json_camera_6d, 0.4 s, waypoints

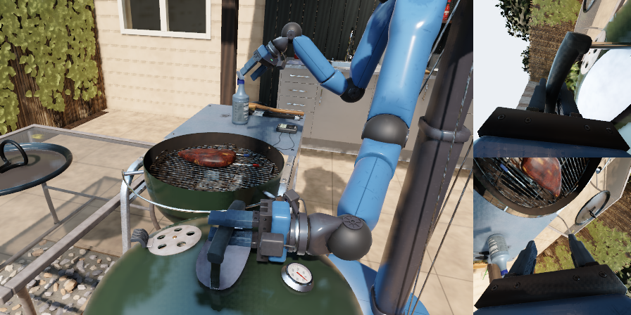R 50 -337 1297, -69 56 46, -60 -9 -79, 62. L -35 119 556, -99 -7 7, -3 91 42, 24. Camera 1392, 4 -91 -42
{"right": {"position": [0.050, -0.337, 1.297], "rotation": [0.400, 0.827, -0.395, -0.604, -0.086, -0.793], "gripper": 0.062}, "left": {"position": [-0.035, 0.119, 0.556], "rotation": [0.096, -0.415, 0.905, -0.031, 0.907, 0.420], "gripper": 0.024}}

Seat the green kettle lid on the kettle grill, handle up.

{"right": {"position": [0.052, -0.339, 1.298], "rotation": [0.399, 0.827, -0.396, -0.604, -0.088, -0.792], "gripper": 0.062}, "left": {"position": [-0.031, 0.099, 0.551], "rotation": [0.094, -0.415, 0.905, -0.037, 0.907, 0.420], "gripper": 0.000}}
